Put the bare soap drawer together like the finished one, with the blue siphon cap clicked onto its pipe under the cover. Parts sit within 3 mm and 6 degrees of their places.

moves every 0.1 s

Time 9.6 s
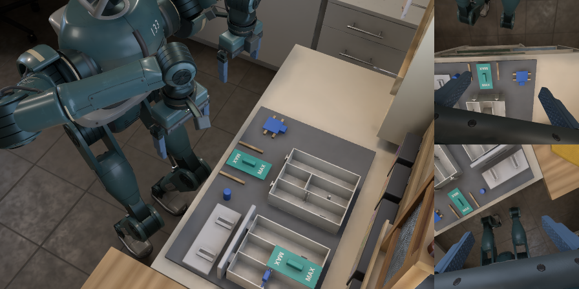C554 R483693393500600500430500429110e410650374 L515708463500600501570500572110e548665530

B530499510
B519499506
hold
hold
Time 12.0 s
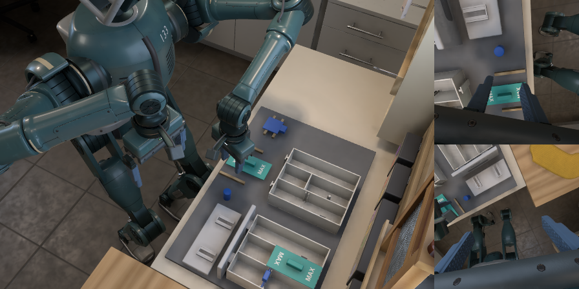C554 R469693378500600499431500428110e398657362 L508750414500600501432500574044e545668475

L493527470499472500500
L494521477499478500500
L496514484499484500500
L498507492499492500500
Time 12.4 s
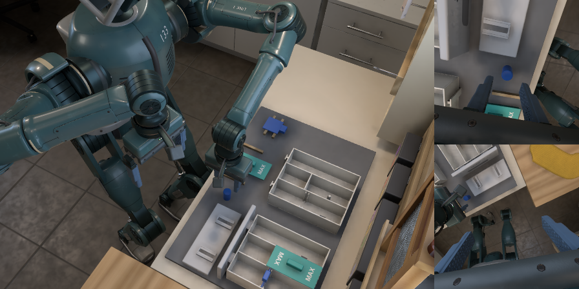C554 R469693378500600499431500428110e398657362 L505758405500600500414500550044e540673465

hold
hold
L500499500500500500500
L500501500
L500509501
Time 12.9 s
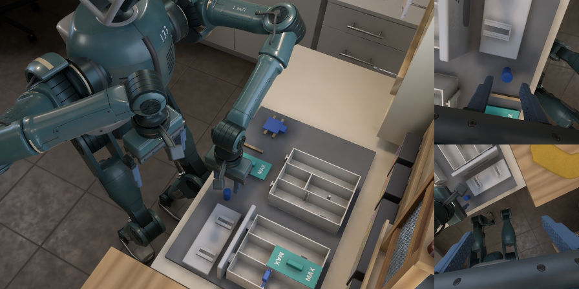C554 R469693378500600500431500428110e398657362 L505759405500600500413500550044e540674464

L500518502
L500524502
L500525501
L500519500e498507495
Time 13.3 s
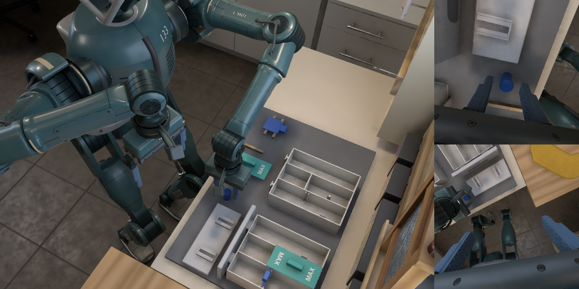C554 R469693378500600500431500428110e398657362 L505768405500600500413500550044e540679463

L500511500
L500504500
hold
hold
L500500500500500500460
